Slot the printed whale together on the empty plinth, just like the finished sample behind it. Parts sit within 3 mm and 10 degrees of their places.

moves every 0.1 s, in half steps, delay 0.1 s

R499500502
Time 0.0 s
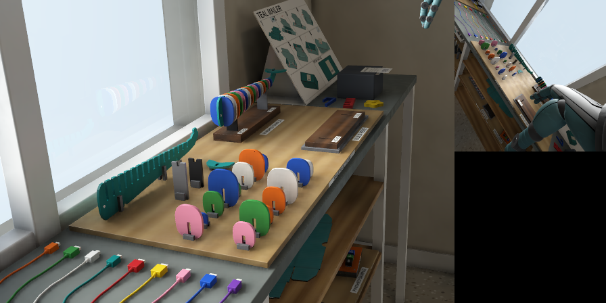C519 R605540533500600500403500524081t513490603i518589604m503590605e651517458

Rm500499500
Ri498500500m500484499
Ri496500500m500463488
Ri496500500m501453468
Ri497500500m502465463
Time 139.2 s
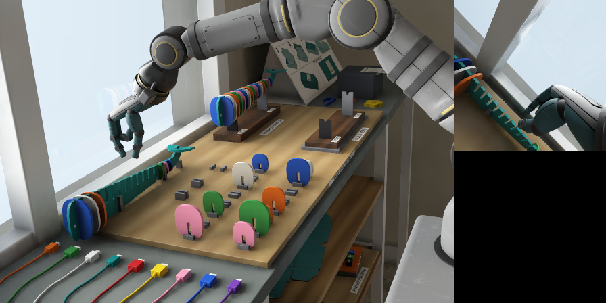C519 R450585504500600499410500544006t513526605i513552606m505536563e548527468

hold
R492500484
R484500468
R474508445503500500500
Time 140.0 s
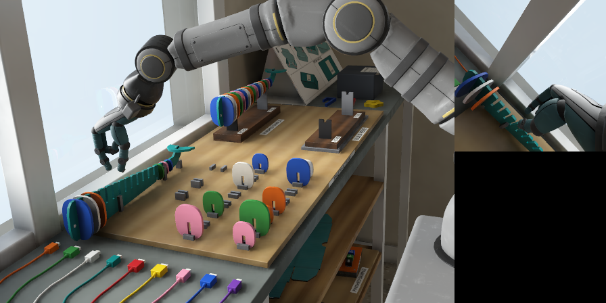C519 R445588493500600500410500544006t513526605i513552606m505536563e544528463

R499518494500498500500
hold
R500502500
hold
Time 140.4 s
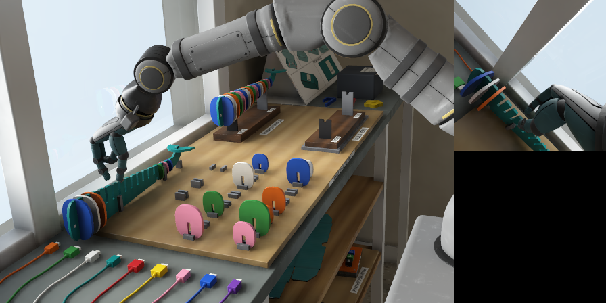C519 R444591491500600500410500543006t513526605i513552606m505536563e543528463

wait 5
R500510503
R500522503
R500532503
R502530501
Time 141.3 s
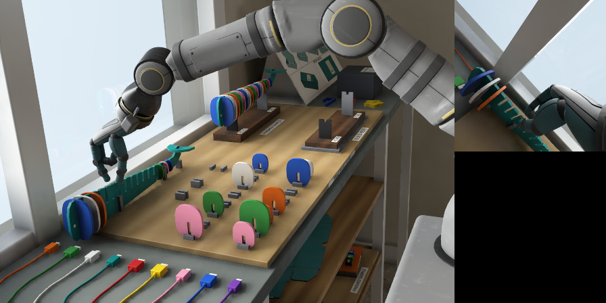C519 R444592492500600500410500543006t513526605i513552606m505536563e543529463

R502522501
hold
hold
Rt500504500i500496500
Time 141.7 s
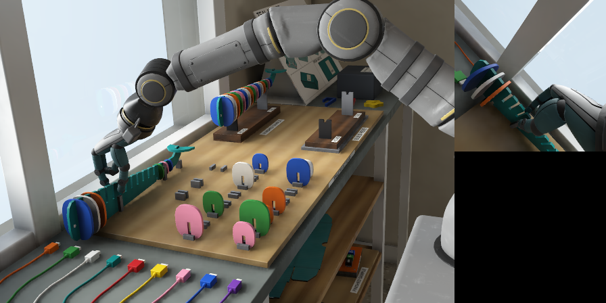C519 R444596492500600500410500543006t513526605i513552606m505536563e542530463

Rt500506500i501494500
Rt500506500i501493500
Rt500506499i501493499
Rt500506500
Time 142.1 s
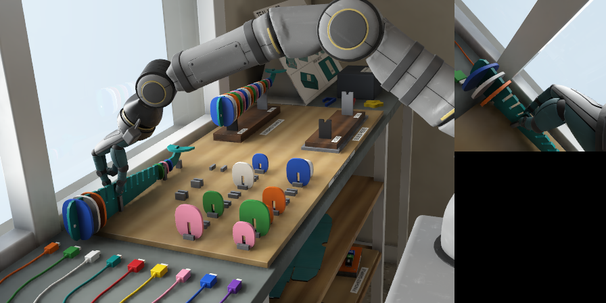C519 R444596492500600500410500543000t513530605i514547606m505536563e542530463

Rt500504499i500495499
Rt501508497i501492497m500500498
Rt501511495i502487495m500500497
hold
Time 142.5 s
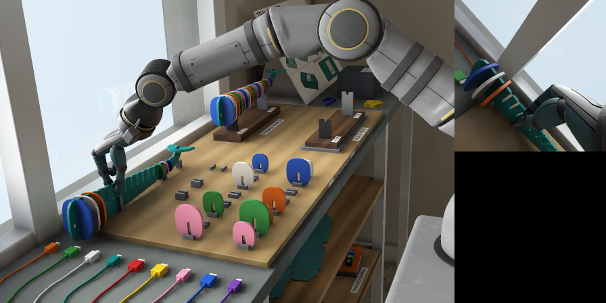C519 R444596492500600500410500543000t513532605i514546606m505536562e542530463

Rt501511496m500500497
Rm500500497
hold
Rm500500497
R502496501
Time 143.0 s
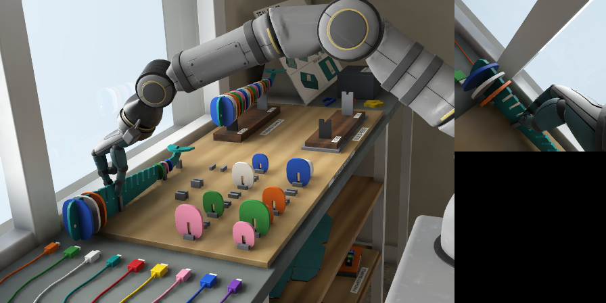C519 R444596492500600500410500543000t513532604i514545606m506536557e542530463

hold
Rm500500498
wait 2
R502490501m500501499
R503482502
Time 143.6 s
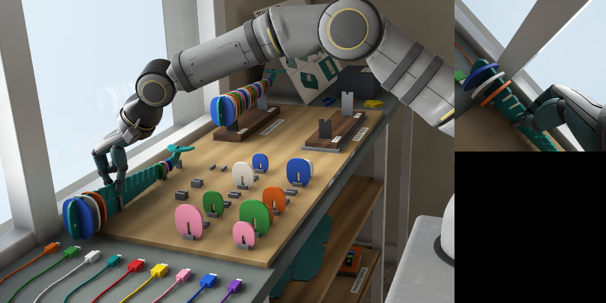C519 R444596492500600500410500543000t513532604i514545606m506537554e542530463

R502470504
R502462504
R502454501
R504450501
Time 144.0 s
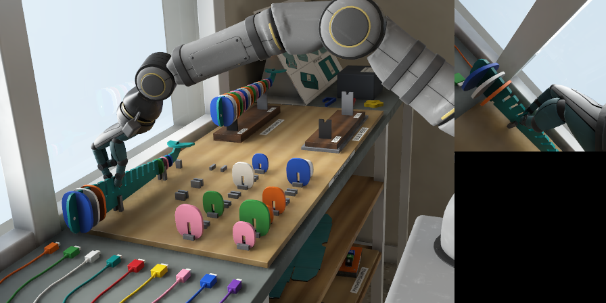C519 R444593492500600500410500543000t513532604i514545606m506538553e543529463

R519442502
R539438505
R571448506
R597462508501500498500
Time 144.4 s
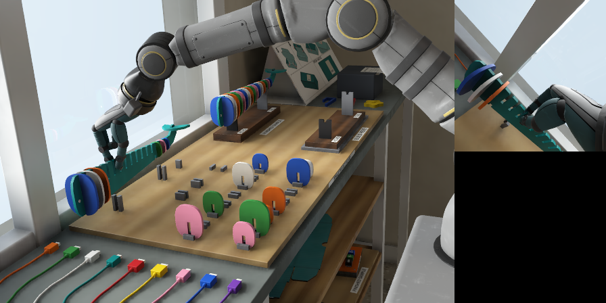C519 R446584492500600500410500543000t512532604i514545606m506538553e546525463

R613476510
R619480512
R620484518
R618484526501502498500
